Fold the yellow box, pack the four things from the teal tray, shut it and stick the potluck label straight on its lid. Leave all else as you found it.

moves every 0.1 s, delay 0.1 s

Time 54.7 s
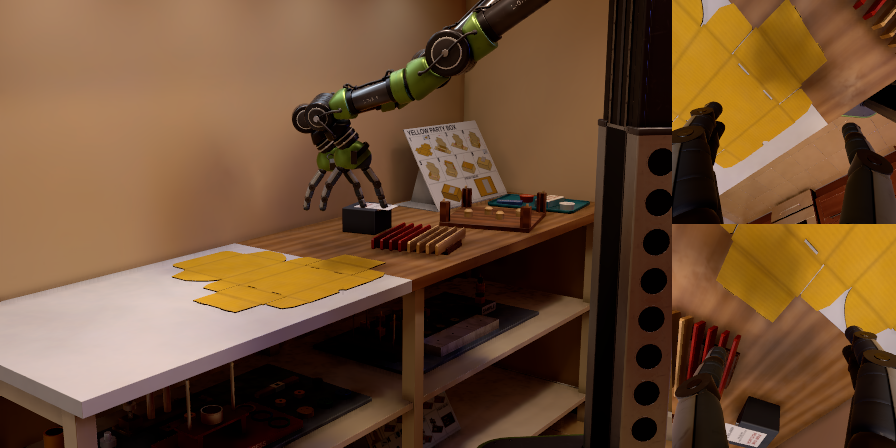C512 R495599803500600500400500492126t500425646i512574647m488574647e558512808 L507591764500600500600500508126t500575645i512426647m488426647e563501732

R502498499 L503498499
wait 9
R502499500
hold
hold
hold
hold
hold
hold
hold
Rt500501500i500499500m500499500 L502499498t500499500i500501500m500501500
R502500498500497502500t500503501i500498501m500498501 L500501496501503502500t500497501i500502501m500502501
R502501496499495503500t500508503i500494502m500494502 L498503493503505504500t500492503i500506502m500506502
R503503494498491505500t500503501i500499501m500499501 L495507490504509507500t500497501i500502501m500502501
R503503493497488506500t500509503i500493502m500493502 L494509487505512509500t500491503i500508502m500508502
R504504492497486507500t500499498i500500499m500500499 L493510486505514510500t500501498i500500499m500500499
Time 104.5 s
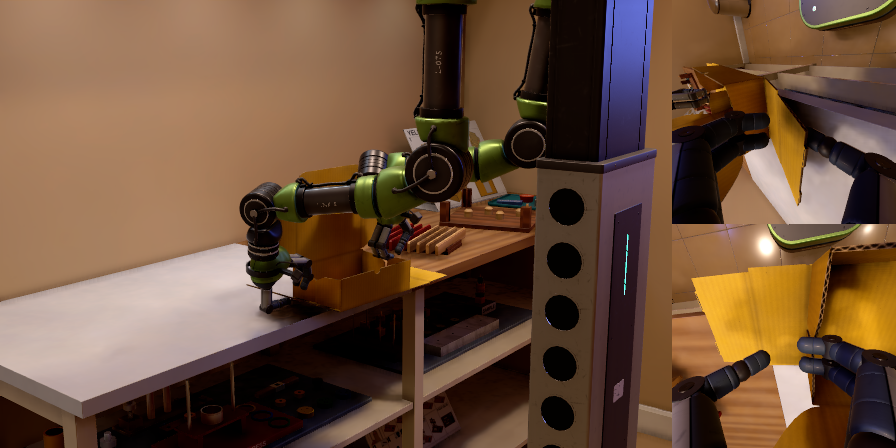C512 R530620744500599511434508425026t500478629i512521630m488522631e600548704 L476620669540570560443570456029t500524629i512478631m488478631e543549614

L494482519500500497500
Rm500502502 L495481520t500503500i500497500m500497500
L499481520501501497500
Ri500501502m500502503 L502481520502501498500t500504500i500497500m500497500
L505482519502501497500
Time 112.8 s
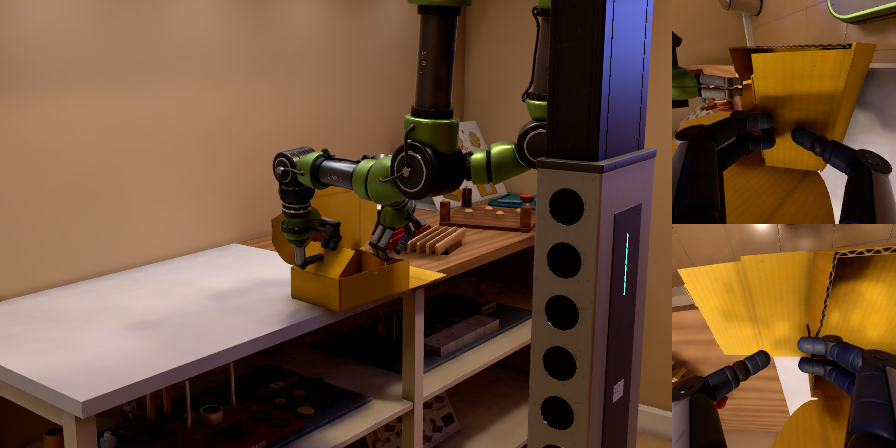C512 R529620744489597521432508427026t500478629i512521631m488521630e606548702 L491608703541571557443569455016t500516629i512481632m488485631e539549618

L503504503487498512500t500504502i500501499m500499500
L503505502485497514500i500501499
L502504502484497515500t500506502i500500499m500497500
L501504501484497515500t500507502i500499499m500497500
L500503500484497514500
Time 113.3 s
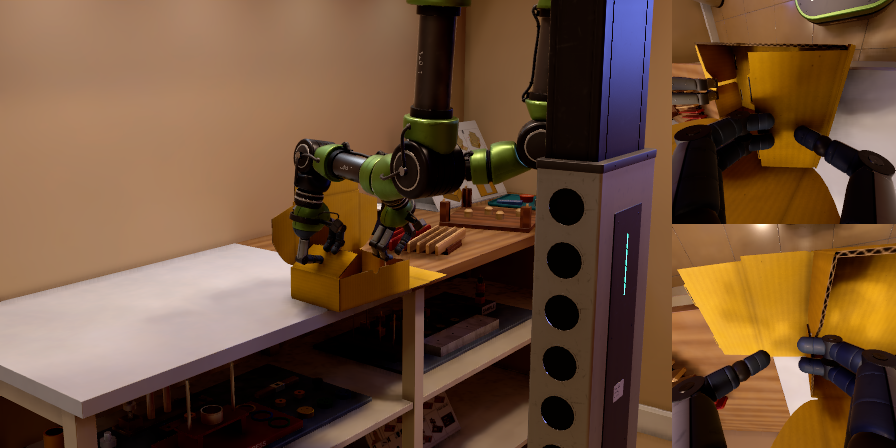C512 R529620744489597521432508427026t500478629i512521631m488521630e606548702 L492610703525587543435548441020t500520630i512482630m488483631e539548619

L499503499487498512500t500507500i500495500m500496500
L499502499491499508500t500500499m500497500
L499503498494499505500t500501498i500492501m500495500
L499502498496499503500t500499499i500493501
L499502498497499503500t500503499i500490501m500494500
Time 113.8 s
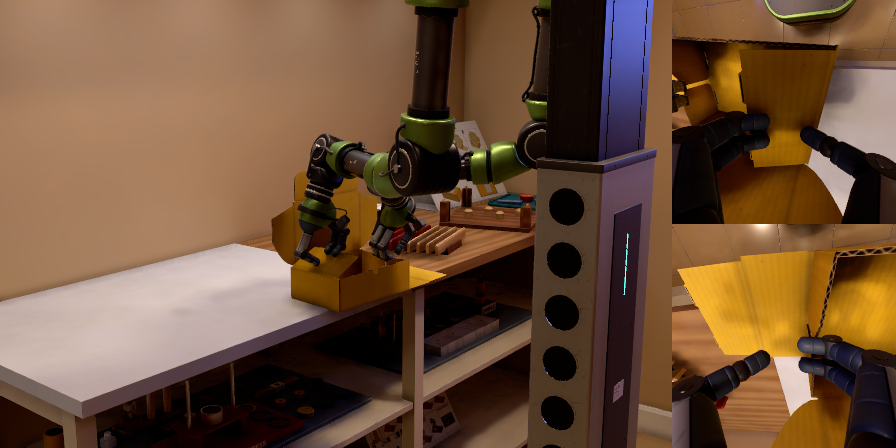C512 R529620744489597521432508427026t500478629i512521631m488521630e606549702 L491611702512595529431529434030t500525630i512477630m488478631e537548622

L499502498498500502500t500501500i500493501m500497500
L499502498498500502500t500505500i500489501m500494500
L499502498498500501500t500502500i500493501m500498500
L499502497498500501500t500506500i500489501m500494500
L499503497t500503500i500493501m500498500
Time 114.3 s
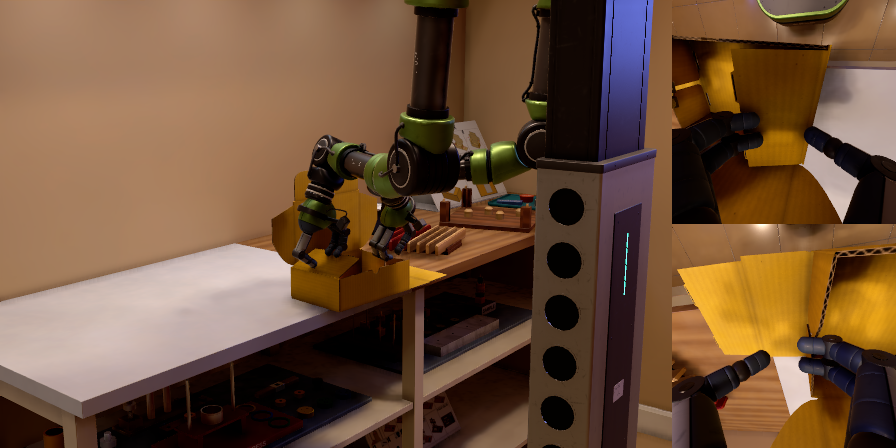C512 R529620744489597521432508427026t500478629i512521631m488521630e606549702 L490612701510596526431525433041t500529630i512469630m488472631e537548623

Rm500502502 L499503497499500500500t500506503i500489504m500494503
Rm500502503 L499504497t500502501i500495502m500498500
L500507498500500499500t500505504i500492507m500495504
L500512500500500498500t500503503i500495506
L501517501500500497500i500497506
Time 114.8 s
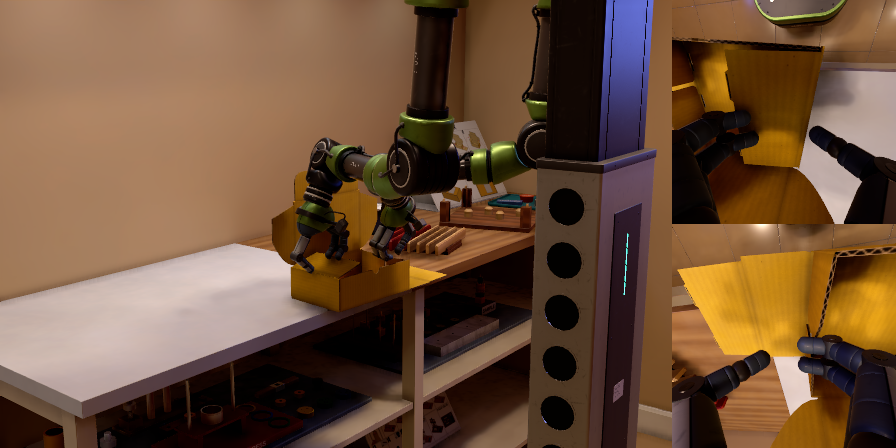C512 R529620744489597521432508427026t500478629i512521631m488521631e606548702 L489614700510596525431525432056t500535632i512459634m488466633e537548623

L501520501i500501503
L501516500500500498500i500503501
Li500504500
Li500505500
Li500506499
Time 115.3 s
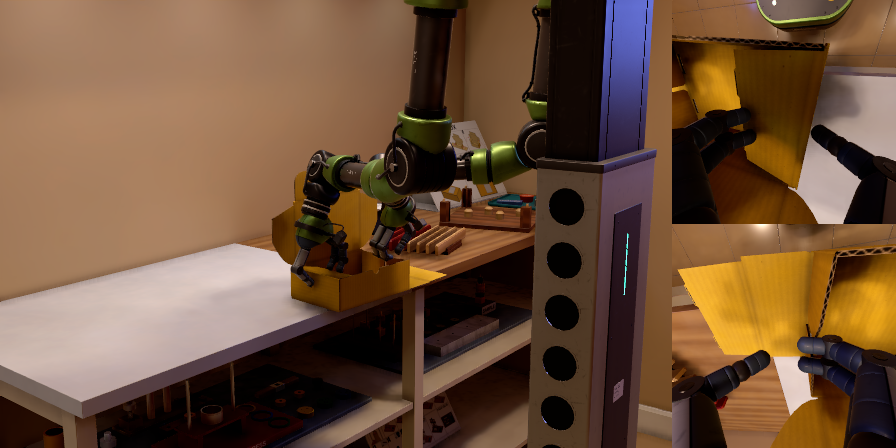C512 R529620744489597521432508427026t500478629i512521631m488521631e606549702 L489620701514596525432527432058t500537634i512459638m488464635e536548625

Rm500503501 Li500506499
Li500505498
Li500505498
Li500505498
L500502500i500503499
R502503499 L500508499499500500500t500496499i500503500m500503499
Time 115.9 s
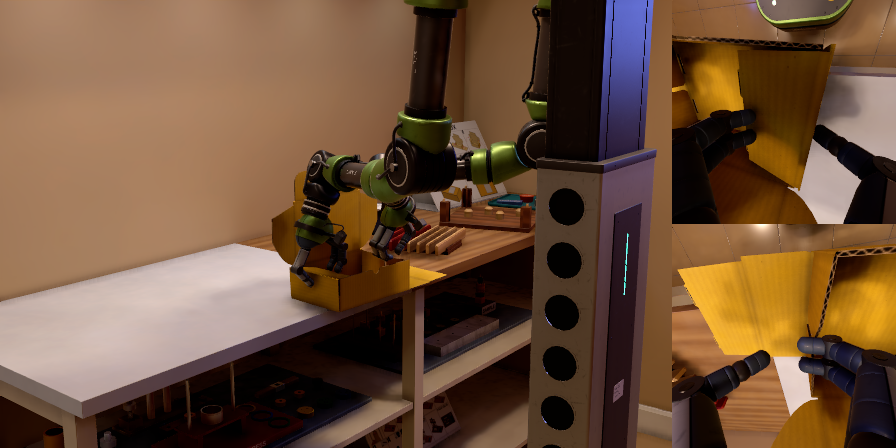C512 R529620744489597521432508427026t500478629i512521631m488522631e606549702 L489620701514596525432527432056t500537634i512464636m488464635e536548625

R502502499 L500514499t500492498i500505500m500506499
L499519499497500501500t500489497i500507499m500508498
L499520499495500502500t500496499i500505500m500503500
Rm500501501 L499518499493500503500t500500499i500503499m500500499
L499515499493499504500i500501499
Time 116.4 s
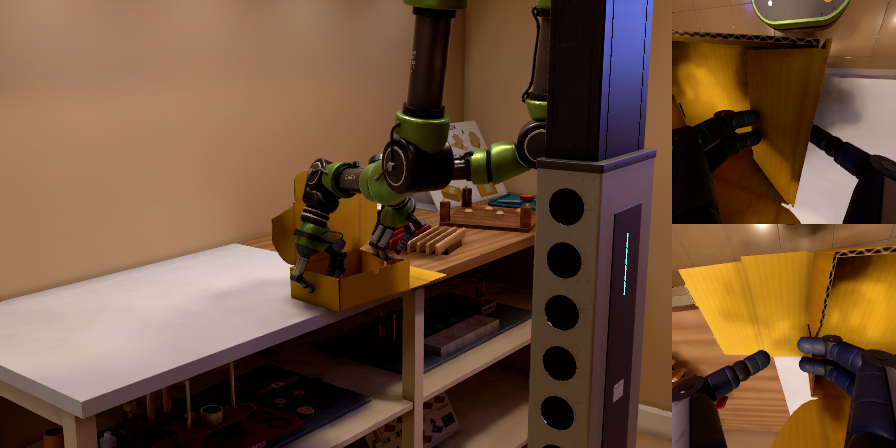C512 R529620744489597521432508427027t500478629i512521631m488522631e606549702 L489625700513597522431525432044t500530632i512468635m488470634e535548627

L499512498494499504500
L499511497495500504500t500499499i500500499m500500499
L499507497496500503500
Rm500500501 L499504498
Lt500499499i500501499m500501499
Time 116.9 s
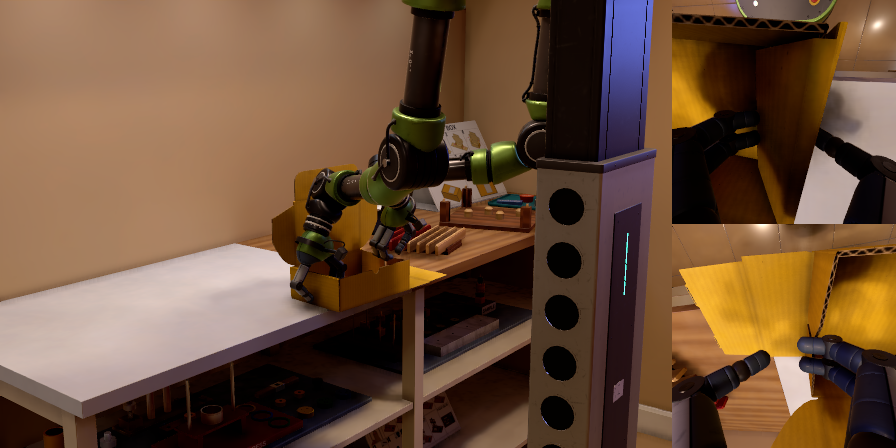C512 R529620744489597521432508427027t500478629i512521631m488522631e606549702 L488631699508599513431515429045t500531631i512468634m488469633e533547631

hold
hold
Lt500497498i500504497m500504498
Lt500497498
hold
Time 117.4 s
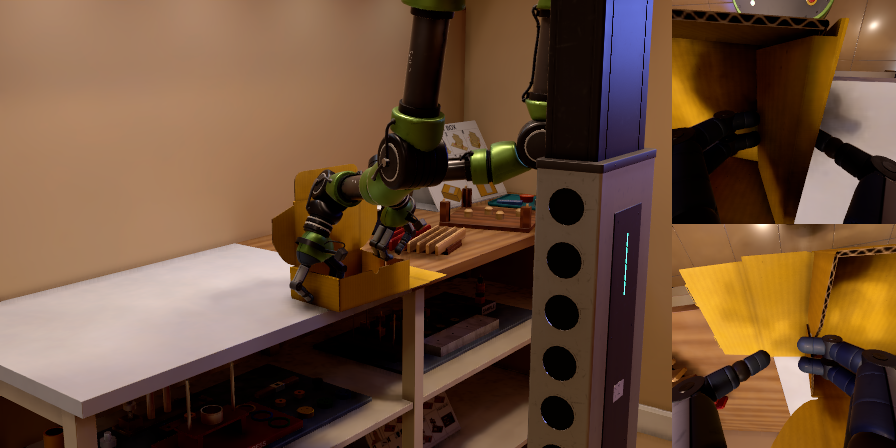C512 R529620744489597521432508427026t500478629i512521631m488521631e606549702 L488631699508599512431514429042t500529630i512469632m488470631e533547631

Lt500497499i500504499m500505499
Li500504499
Lm500504499
Lt500498499i500504499m500504499
L500500499t500497499i500504499m500504499
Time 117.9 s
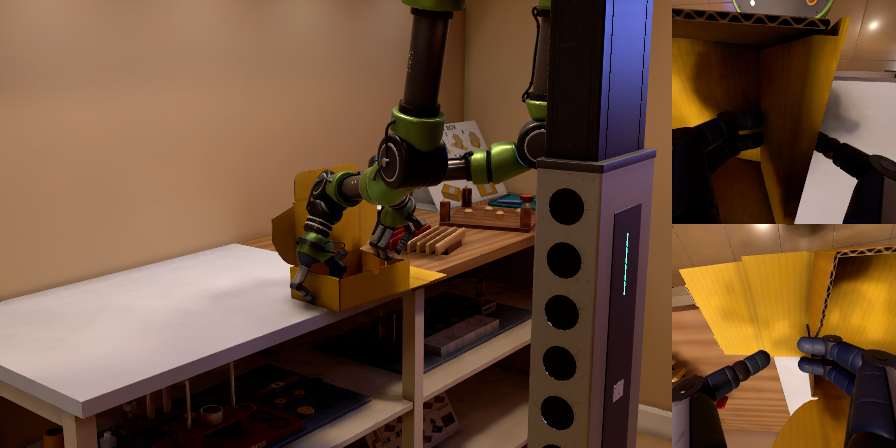C512 R529620744489597521432508427026t500478629i512521631m488521631e606549702 L488631699508599512431514429036t500526629i512472631m488473631e533547632

Rm500501500 L499500498t500496499i500504499m500505499
L499501498t500496499i500504499
L499501498t500495499i500505499m500505499
L499501498t500495498m500506498
L499500498t500495498i500505498m500506498
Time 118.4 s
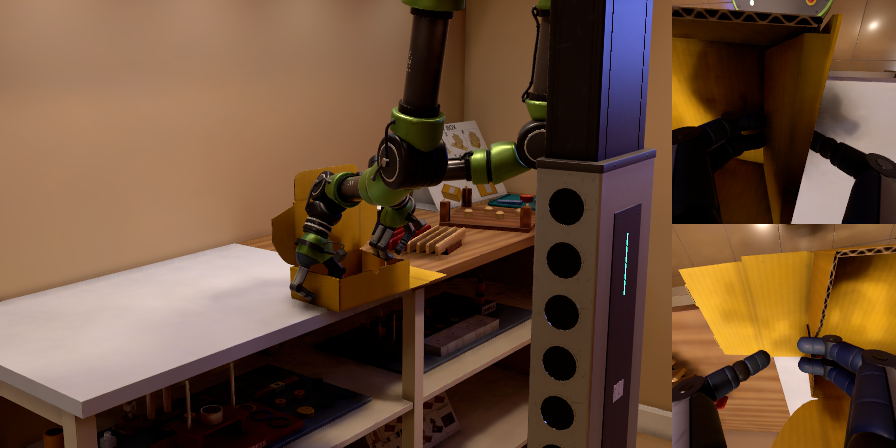C512 R529620744489597521432508427026t500478629i512521631m488521631e606549702 L487632699508599512431514429029t500522628i512476630m488476630e533547631

L498500497t500495498i500506498m500506498
L499500498501500500500t500495498m500506498
Rm500501501 L499500498504500497500t500495499i500505499m500506498
L499498498508500493500t500495499i500505499m500506498
L499497498510500490500t500494499i500506499m500507498
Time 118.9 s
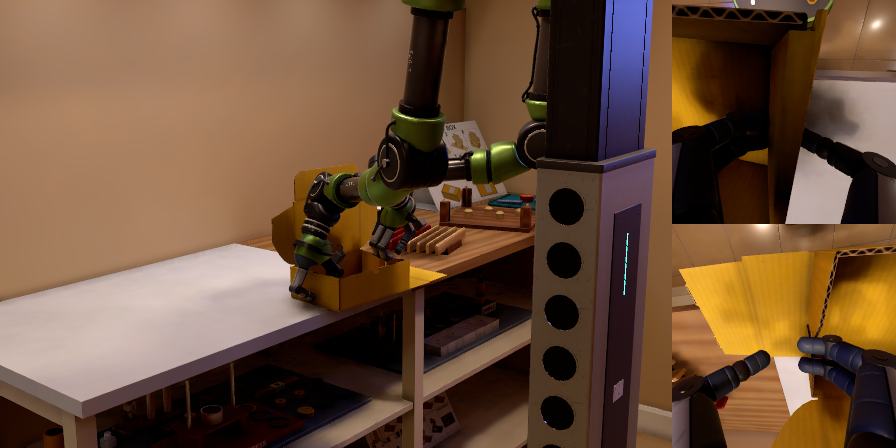C512 R529620744489597521432508427026t500478629i512521631m488521630e606549702 L487632698509598515431517430022t500518627i512479629m488480630e533547631

L499497499511501489500t500494498i500507498m500508497
L500497498512501489500t500493498i500509497m500509497
L499497498512501488500t500493497i500509496m500510496
L499497498512500488500t500492497i500510495m500511495
L499497499511500489500t500492497i500511494m500512494
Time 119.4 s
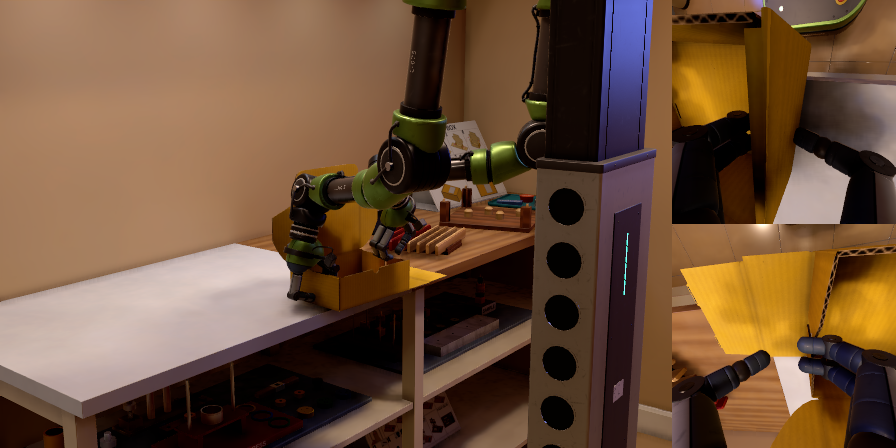C512 R529620744489597521432508427026t500478629i512521631m488521631e606549702 L487631698525592530435539435019t500516626i512479631m488480632e533548626

L500498499509500493500
L500498499505500496500i500512494m500513493
hold
L501499500t500491497i500511494m500512493
Lt500490497i500511494m500512493
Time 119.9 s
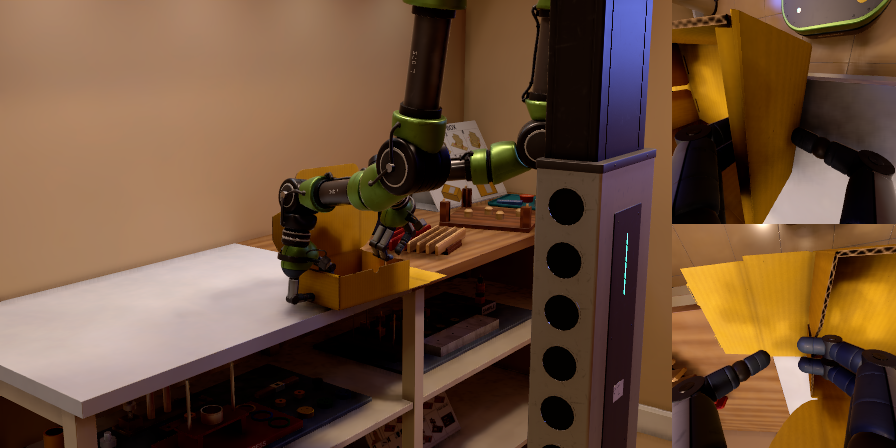C512 R529620744489597521433508427026t500478629i512521631m488521631e606549702 L487630698532587538438549439015t500515626i512483630m488483631e533548625

hold
Lt500489496i500511494m500512493
hold
Lt500487494i500512493m500513492
hold
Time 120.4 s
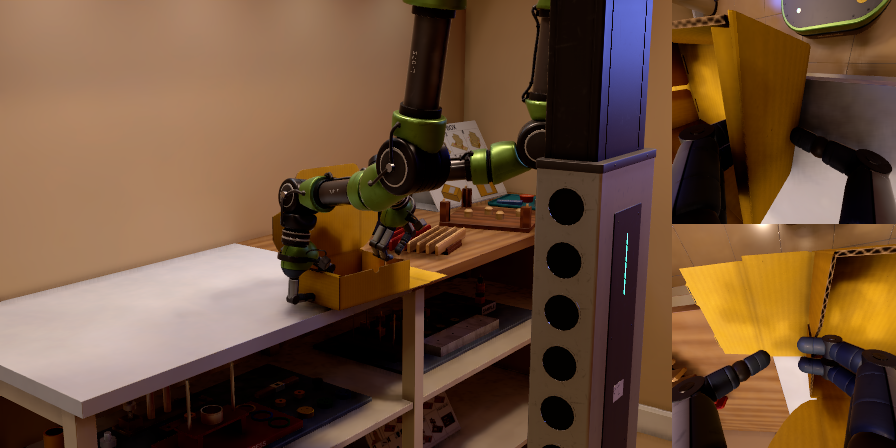C512 R529620744489597521433508427026t500478629i512521631m488521631e606549702 L487630698532587538438549439011t500514627i512486630m488486630e533548625

Lt500486493i500512493m500513492
hold
hold
L501500500498500502500t500487494i500511494m500513493
L501500500495500505500
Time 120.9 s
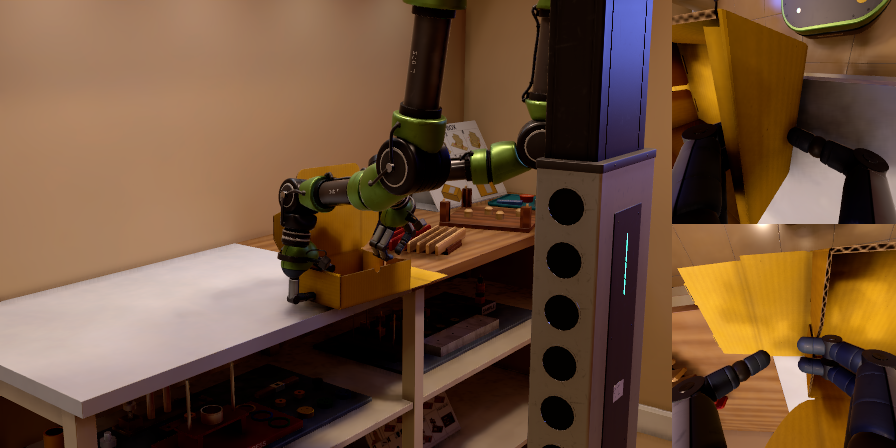C512 R529620744489597521433508427026t500478629i512521631m488521630e606549702 L487630698532587537438549439007t500512626i512488629m488488629e533548625

L501501500491500509500
L501501501489499511500
L501502500489499511500
Rm500502501 L501502500489499511500t500486492i500512494m500513492
L501502500491500509500t500489494i500509496m500511494
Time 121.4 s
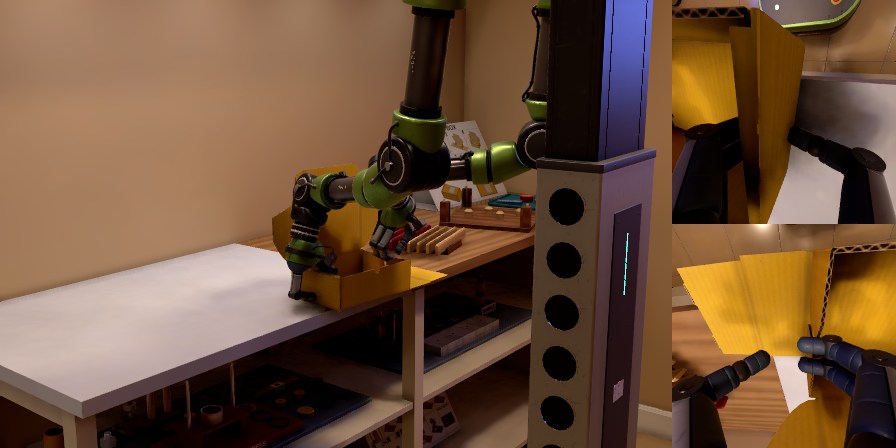C512 R529620744489597521433508427026t500478629i512521631m488521630e606549702 L486631698520595525433532432004t500511627i512489628m488490629e533548627

Lt500491495i500507497m500509495
Lt500495498i500503499m500504498
Lt500499499i500500501m500500501
Lt500501499i500498500m500499500
Lt500502499i500497500m500497500
